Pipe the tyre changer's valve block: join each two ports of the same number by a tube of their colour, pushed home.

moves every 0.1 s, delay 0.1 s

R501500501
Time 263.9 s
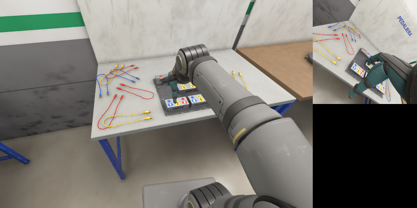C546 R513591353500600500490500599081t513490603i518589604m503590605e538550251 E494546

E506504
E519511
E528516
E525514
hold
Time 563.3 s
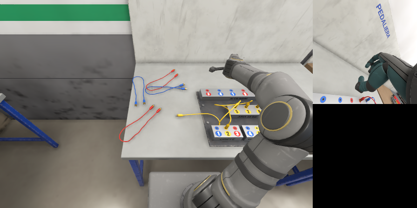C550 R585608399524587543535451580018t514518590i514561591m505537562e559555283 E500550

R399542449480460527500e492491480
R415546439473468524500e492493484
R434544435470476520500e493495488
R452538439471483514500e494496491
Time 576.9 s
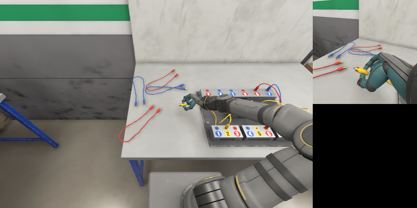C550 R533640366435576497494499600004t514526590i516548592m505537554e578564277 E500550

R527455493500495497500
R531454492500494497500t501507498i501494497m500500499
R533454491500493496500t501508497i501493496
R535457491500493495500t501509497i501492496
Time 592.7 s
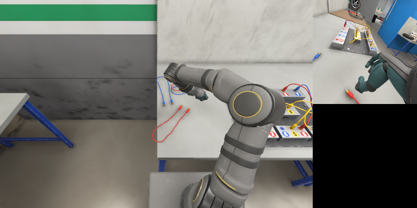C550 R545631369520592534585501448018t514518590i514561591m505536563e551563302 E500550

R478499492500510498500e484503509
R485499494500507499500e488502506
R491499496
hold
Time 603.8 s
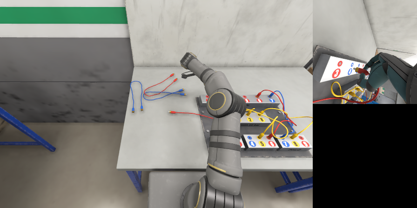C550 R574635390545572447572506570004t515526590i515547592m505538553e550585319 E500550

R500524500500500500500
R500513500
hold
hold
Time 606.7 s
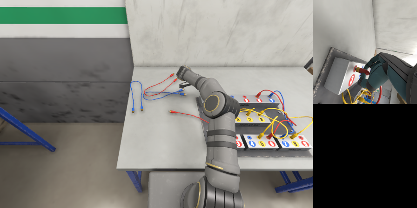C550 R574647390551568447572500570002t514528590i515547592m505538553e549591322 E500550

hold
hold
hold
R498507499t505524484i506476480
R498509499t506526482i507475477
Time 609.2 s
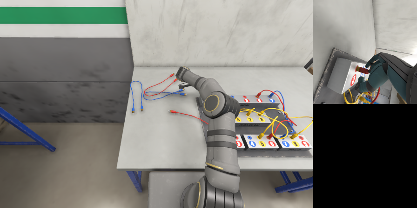C550 R574648390551568448572499570019t514517590i514561591m506536563e549591322 E500550

R490477512m499501502
R487461513m499500499
R487448512m500499497
R490439510m500500498
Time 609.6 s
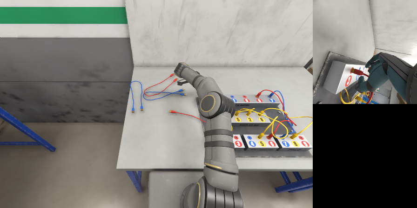C550 R571643393551568447572500569019t514518590i514561591m505538566e546592323 E500550

R494436507m500499497
R496440504
R498448503
R499464501
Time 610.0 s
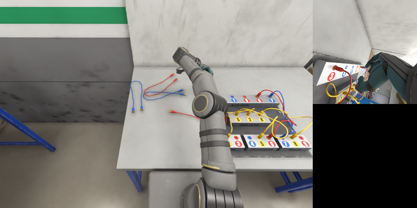C550 R568624396551568447572500569018t514518590i514561591m505537563e540591323 E500550

hold
hold
hold
hold
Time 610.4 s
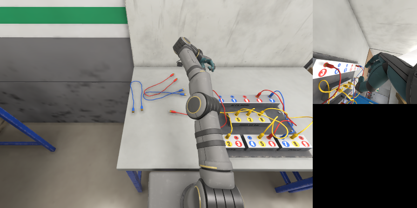C550 R568615396551568447572500569018t514518590i514561591m505536562e536593324 E500550

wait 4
R501500499
hold
hold
hold
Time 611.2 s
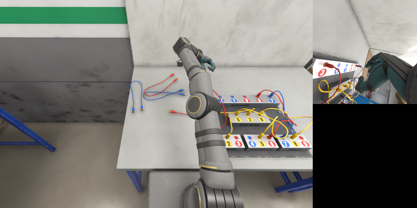C550 R568615396551568447572499569018t514518590i514561591m505536562e536592324 E500550

hold
R495489496505497505500
R489480491510494511500
R477478481517491518500
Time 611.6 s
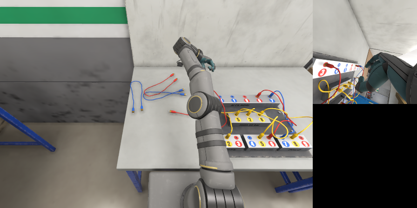C550 R568615396551568448572500570018t514518590i514561591m505536562e537591323 E500550

R467484472521489523500
R460494467522488527500e540434436
R459503465522488529500
R463513467521488530500
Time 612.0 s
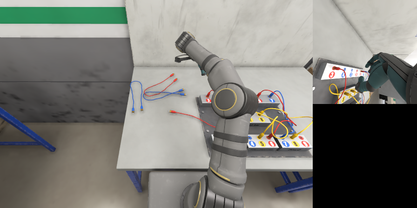C550 R559610390539586468564499577018t514518590i514561591m505536562e550569309 E500550

R468522470520488531500
R473530474519488532500
R478535477518488533500
R483539480517487534500
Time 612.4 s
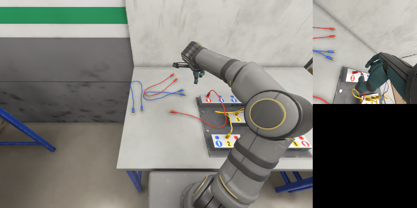C550 R548615382513599493553499585018t514518590i514561591m505536562e556556289 E500550

R486542482516487535500
R489544484516487535500
R489545486515488536500
R488547486514488536500
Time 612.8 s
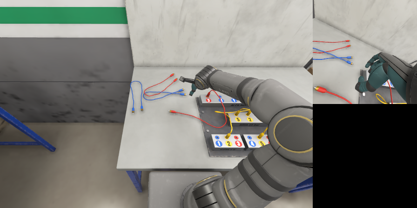C550 R541630376473596511540500592018t514518590i514561591m505536562e563554276 E500550

R487550486513487536500
R485552487511488533500
R483552489509489530500e562563514
R482547492505493521500e538547521
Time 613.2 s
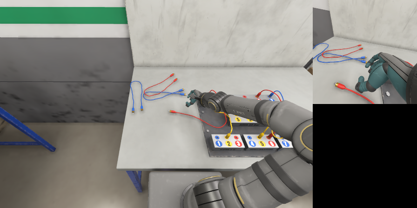C550 R536645372439577517527500596018t514518590i514561591m505536562e582568278 E500550

R483538496503496512500e514527525
R488525499
hold
hold
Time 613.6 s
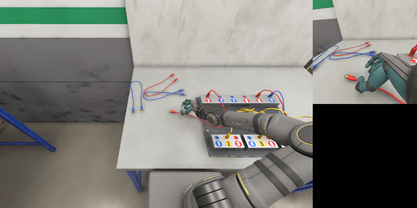C550 R531655371428567517522500597018t514518590i514561591m505536562e586575283 E500550

hold
R500500500
hold
R498501500
R491504502
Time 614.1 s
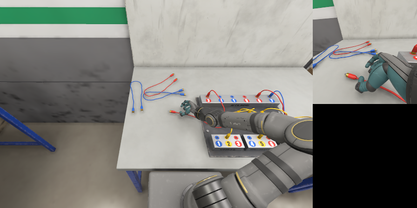C550 R531657371428567517523500597018t514518590i514561591m505536562e585575285 E500550

R482509505499499500500
R477514507
R476517507
R481518505
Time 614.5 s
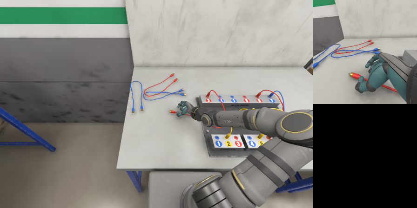C550 R526659372428567516522500598018t514518590i514561591m505536562e582574289 E500550

R488518503
R495513502
hold
R500503500
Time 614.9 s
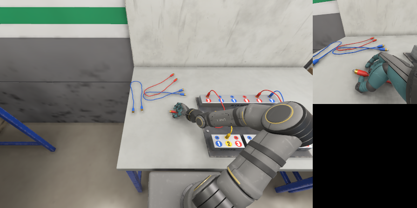C550 R522664373428567516522500598018t514518590i514561591m505536562e577575296 E500550

Rt500503500i500498500
Rt500505500i500496501
hold
Ri500496501
Ri500495500
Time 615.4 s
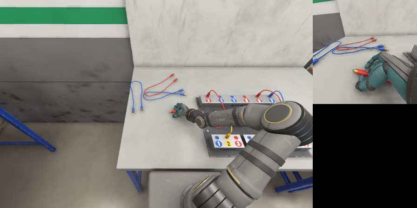C550 R522665373428567516522500598013t515521590i514558591m505536562e577575297 E500550

hold
Rt500502500i501495500
Rt500503500i501495500
hold
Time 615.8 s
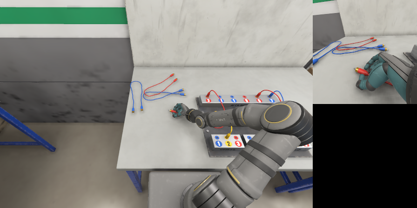C550 R522665373428567516522500598009t515523590i515554591m505536562e577575297 E500550

Rt500503500i500495500
Rt499503500i500495500
Rt499499500i499500500
Rt500504498i501496498m500500499
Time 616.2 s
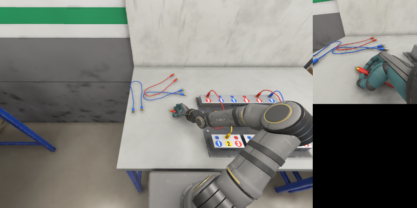C550 R522665373428567516522500598005t515526591i515550592m505536562e577575297 E500550

Rt501509496i502491495m500500497
R500500500t501512495i502489494
R500493500t500509496i501491495
R500484500t500506498i501494498m501500497e502493489
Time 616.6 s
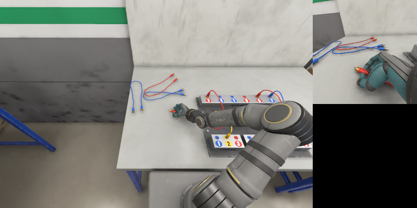C550 R522665373428567516522500598003t515527590i515548591m505537560e577575297 E500550

R500471500t500505498i501495498
R501462500
R501459500m500500497
R500461500t500507498i501494497
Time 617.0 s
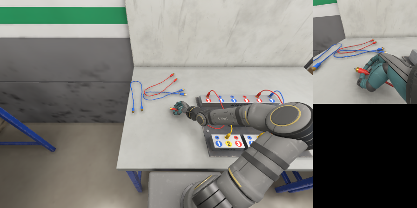C550 R522658373428567516522500598004t515526590i515548591m506537559e577571293 E500550

R500472500t500508497i501493497m500500497
Rt500507498i501495498
hold
Rm500500498
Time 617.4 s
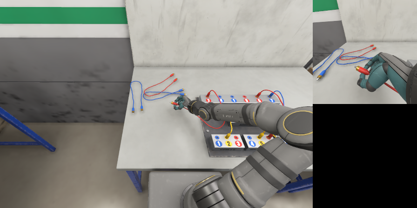C550 R522648373428567516522500598003t514527590i516546591m506537556e577567286 E500550

hold
Rm500500498
hold
hold
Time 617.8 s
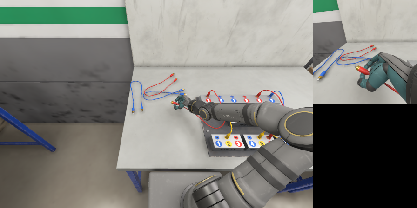C550 R522648373428567516522500598003t514527591i516546591m506538555e577567286 E500550

R500499501i501496498m500500498
R499499501
hold
hold
hold
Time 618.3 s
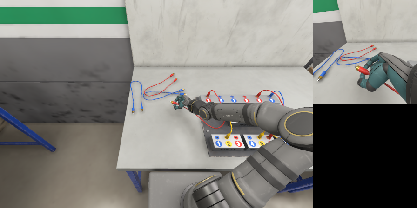C550 R521647373428567516522500598003t514527591i516546590m506538554e577567286 E500550

R501512500e501505507
R501524500e500510515
R501536500e500515523
R501540500
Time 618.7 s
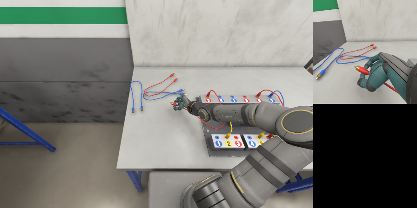C550 R522651373428567516522500598003t514527591i516546590m506538554e577568288 E500550

R501538500500500500500t501507497i500495499
R501533500i500495498
R501522500t501504498i500500499m500499501
Rt500497500i499509501m500499504
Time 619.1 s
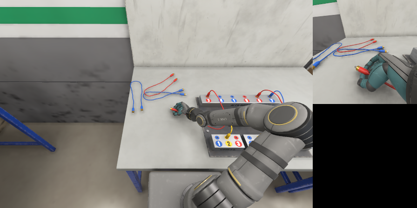C550 R522664373427567516522500598003t514526591i516546591m506538554e578574296 E500550

Rt499492501i498514501m500499507
Rt499491501i498514501
Rt499491501m499500505
Rt499493499i499505500
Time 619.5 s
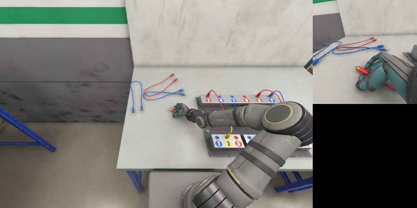C550 R522664373427567516522500598015t515520591i514559591m506537560e577575297 E500550

Rm500500502
R501499500t498497499i499502500
R509492498i500501500
R518484496t500505499i501496499m500500499e516498477
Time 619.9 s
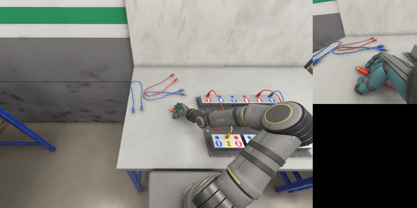C550 R522664373428567516522500598021t514515590i514561591m505537562e577575297 E500550

R524478495t501511498i502490497m500500497
R524477495t502513497i502488496
R518484497t500499501i499501501m500500501
Ri499507503
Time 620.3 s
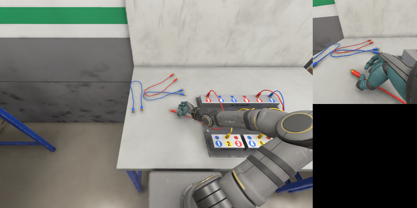C550 R528658372428567516522500598007t514525588i516552588m505537560e582574289 E500550

Ri498509503m500500502
R501498500m500500501
hold
hold
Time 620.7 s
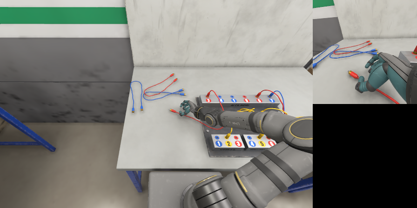C550 R530657371427567516522500598018t513518590i514561591m505537562e585575286 E500550

R491504502500506500500
R484507505500513500500
R479510508500519500500
R482512509501522499500
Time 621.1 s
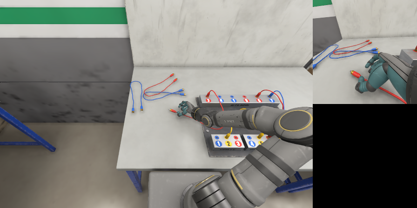C550 R527658372428566520528501596018t513518590i514561591m505537562e579571289 E500550

R488515507501517499500
R493516504501511499500e473500522
R497513502
hold
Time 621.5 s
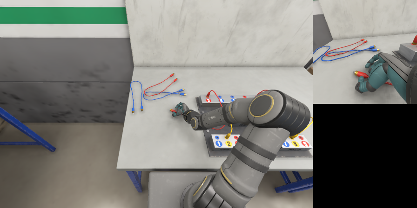C550 R523663374433567532544500590018t513518590i514561591m505537562e565567299 E500550

hold
Rt500503500i500497500
Rt501505500i501495500
hold
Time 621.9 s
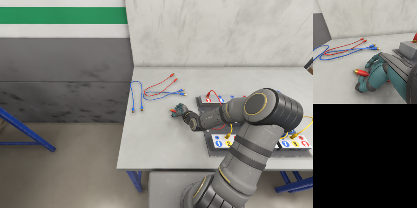C550 R523664374433567533544500590017t514519590i514560591m505537562e564567301 E500550

Ri501495500
Ri500495500
Rt500502500i500495500
Rt500502500i500495500
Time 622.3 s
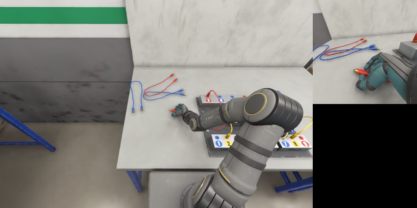C550 R523664374433567533544500590009t514523590i515553591m505537562e564567301 E500550

Rt500503500i500495500
Rt500503500i500495500
Rt500504500i500495500
Rt500501499i500498499
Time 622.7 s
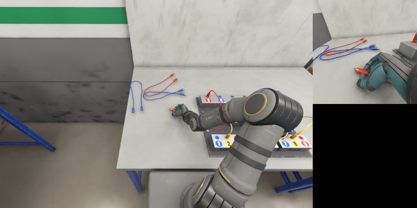C550 R523664374433567533544500590005t514525591i515549592m505537562e564567301 E500550

Rt500506497i501494496m500500498
Rt501511495i502489494m500500497
Rt501513494i502489493
R501498500i502489494m500500497
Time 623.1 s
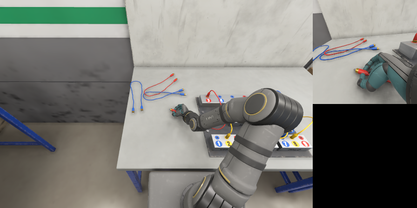C550 R523664374433567533544500590003t514526590i515547591m505537561e564567301 E500550

R501490500
R501479500i500489493m500500497
R500463500
R500450500
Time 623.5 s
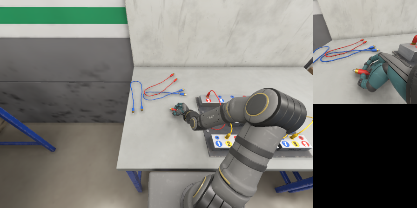C550 R523661374433567533544500590003t513527590i516547592m505537558e563566299 E500550

R500439500m500500497
R500433500
R500429500
R500429500m500500498
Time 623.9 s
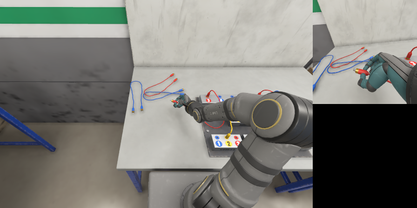C550 R523642375433566533544500590003t513527590i515547592m505537555e556555287 E500550

R501430501
R502435501
R501445500
R499456498497500500500
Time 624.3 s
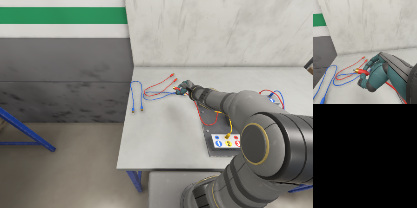C550 R523618375434566535545498590003t513527590i515547592m505537553e534548269 E500550

R499470498
hold
hold
R501497500
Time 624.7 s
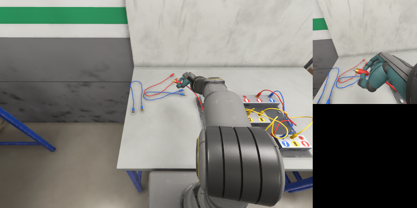C550 R523610374434567533545500590003t513527590i515547592m505537553e523549267 E500550

hold
hold
hold
hold
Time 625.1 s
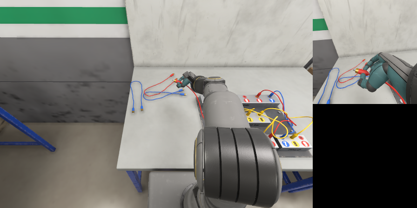C550 R523610374434567533545500590003t513527590i515547592m505537553e522549267 E500550

hold
hold
hold
hold
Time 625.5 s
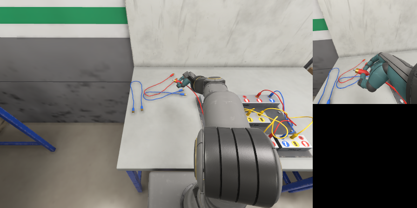C550 R523610374434567533545500590003t513527590i515547592m505537553e522549266 E500550

hold
hold
hold
B498497500
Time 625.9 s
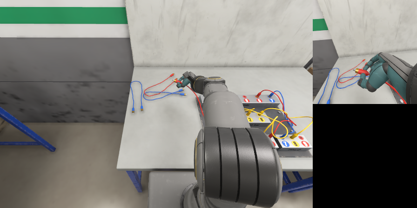C550 R523610374434567533545500590003t513527590i515547592m505537553e522549266 E500550

B493489500
B486479500
R503499499 B480469500
B474460500
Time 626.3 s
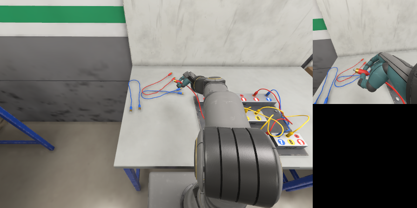C550 R523610374434567533545500590003t513527590i515547592m505537553e521549267 E500550

B469453500
B466447500
B463443500
B462441500
